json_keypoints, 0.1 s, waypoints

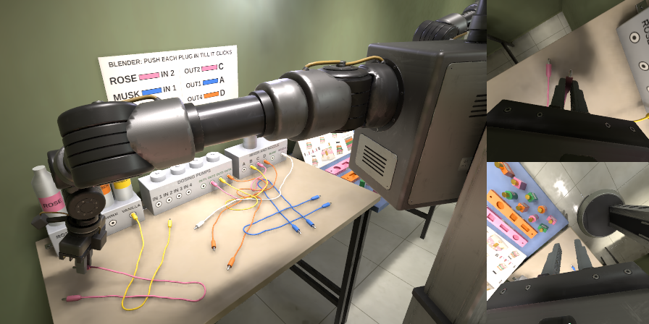R 373 -169 249, 0 0 -100, -100 -2 0, 26. L 172 811 65, 7 26 -96, 97 -24 0, 11. Camera -393 519 590, 88 -16 -45, -19 -98 -2
{"right": {"points": [373.7, -168.8, 368.6, 396.6, -168.3, 248.6, 350.3, -169.4, 248.6]}, "left": {"points": [164.5, 779.7, 181.0, 187.8, 807.4, 65.5, 157.2, 814.9, 65.4]}}

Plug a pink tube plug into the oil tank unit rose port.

{"right": {"points": [374.1, -169.2, 368.4, 396.9, -168.7, 248.3, 350.7, -169.8, 248.4]}, "left": {"points": [172.8, 792.1, 202.5, 195.0, 817.9, 87.0, 176.5, 825.7, 86.9]}}
